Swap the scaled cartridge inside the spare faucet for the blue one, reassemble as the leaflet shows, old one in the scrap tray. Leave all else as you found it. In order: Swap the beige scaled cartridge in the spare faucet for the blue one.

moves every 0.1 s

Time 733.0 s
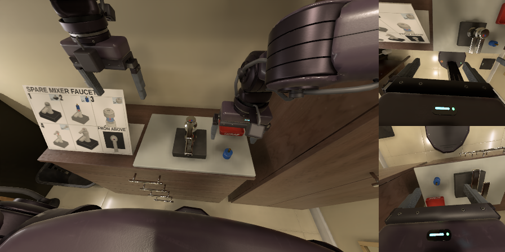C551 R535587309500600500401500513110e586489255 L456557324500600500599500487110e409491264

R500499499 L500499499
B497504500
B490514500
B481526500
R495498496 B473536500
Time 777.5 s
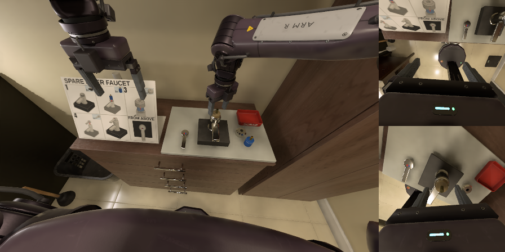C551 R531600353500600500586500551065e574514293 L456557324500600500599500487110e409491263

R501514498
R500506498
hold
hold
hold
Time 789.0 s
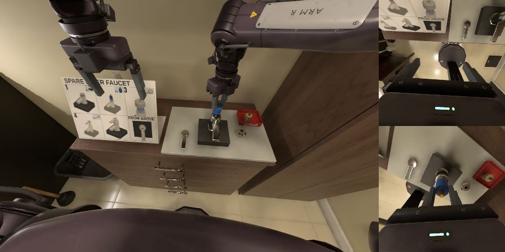C551 R531593353500600499586500551034e574511291 L456557324500600500599500487110e409491263

hold
hold
hold
hold
hold
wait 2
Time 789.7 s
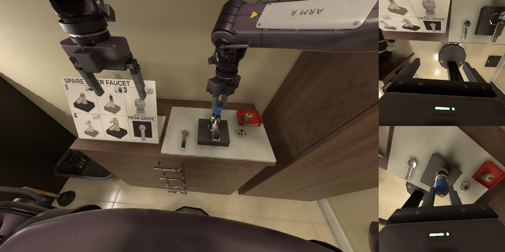C551 R531593353500600500586500551034e574511291 L456557324500600500599500487110e409491263

R502505499
R502511499
R501513498
R501512498
R501514499
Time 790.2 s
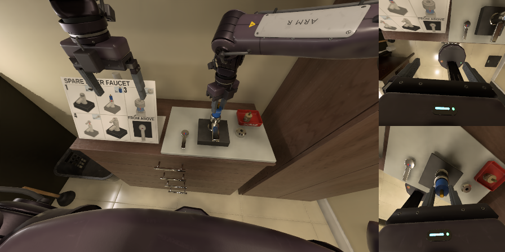C551 R531599353500600500586500551034e575514293 L456557324500600500599500487110e409491263

R501517499
R501515498
R500510498
R500505498
hold
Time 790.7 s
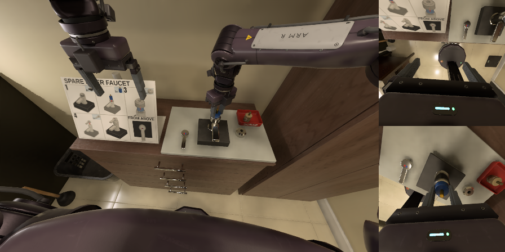C551 R531605353500600500586500551034e576517294 L456557324500600500599500487110e409491263

R501501499
hold
R501499499
hold
hold
